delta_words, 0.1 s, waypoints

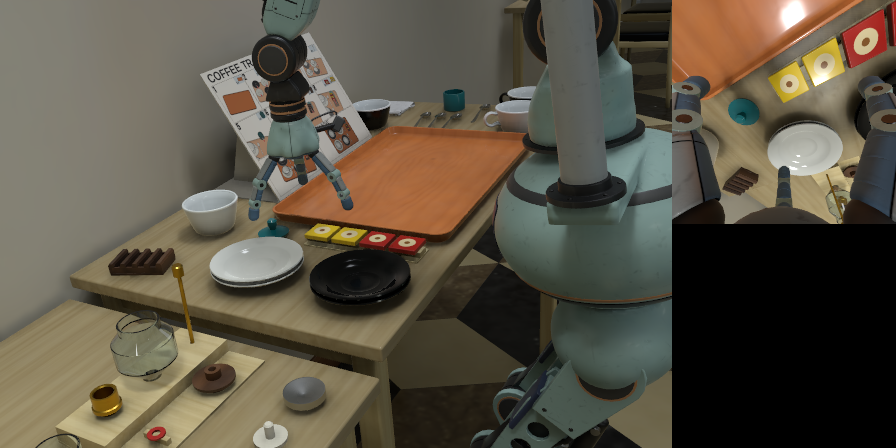R -110 457 1119, 1 100 1, 1 1 -100, 142, tips 0 -91 141, 78 45 141, -78 45 141. Base. Camera 1305, -4 41 91, 99 11 0

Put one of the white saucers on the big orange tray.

R left 76 down 11 near 70 ccw 8t500500500i500500500m500500500 B499500500
